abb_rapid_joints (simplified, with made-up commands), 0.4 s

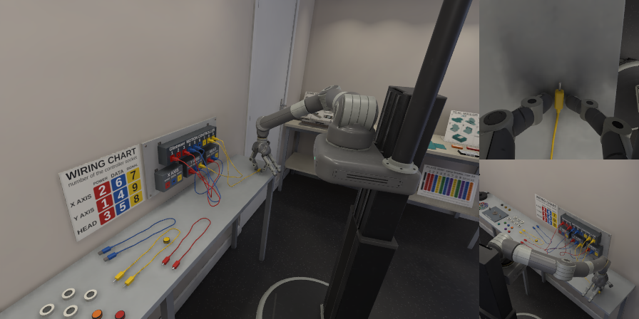R joints 89 90 58 80 115 -69 30, 422 -492 843, 0 -1 -100, -93 37 0, 18, tips 0 -22 175, 30 123 158, 0 19 178, -30 124 157. Torso joints 952. Base. Camera 250 907 1523, 19 -89 -41, -97 -23 6
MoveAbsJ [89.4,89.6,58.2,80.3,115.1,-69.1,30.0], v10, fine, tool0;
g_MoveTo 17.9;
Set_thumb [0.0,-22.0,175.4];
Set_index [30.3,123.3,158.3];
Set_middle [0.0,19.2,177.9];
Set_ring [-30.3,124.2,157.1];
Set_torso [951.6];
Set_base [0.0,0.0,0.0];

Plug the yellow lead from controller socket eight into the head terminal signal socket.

MoveAbsJ [89.3,89.7,58.0,80.3,115.1,-69.1,30.1], v10, fine, tool0;
g_MoveTo 0.0;
Set_thumb [0.0,-16.9,175.5];
Set_index [30.3,125.8,156.2];
Set_middle [0.0,11.2,178.0];
Set_ring [-30.3,124.2,157.6];
Set_base [-0.1,0.0,0.0];
